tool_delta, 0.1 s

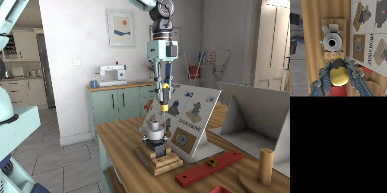R 62 109 572, 0 100 0, 75 0 66, 30. Base. Camera 374, -1 20 98, 100 4 0

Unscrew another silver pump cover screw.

R499498501500500440491 B500500500
